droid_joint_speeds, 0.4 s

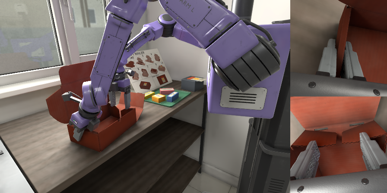R joints 114 7 57 85 -40 -76 5, 499 8 80, 1 0 -100, -99 16 -1, 70. L joints 138 -5 -3 113 -59 14 -134, 563 226 43, 53 -10 -84, -19 -98 0, 14. Torso joints 717. Base. Camera 155 660 382, 30 -89 -35, -95 -31 -4

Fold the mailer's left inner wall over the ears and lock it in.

[0.00, 0.00, 0.00, -0.01, 0.00, 0.00, 0.00, 0.25, -0.12, -0.32, -0.12, -0.04, 0.18, 0.12, -0.03, 0.71, 0.000, 0.000, 0.000, 0.002]
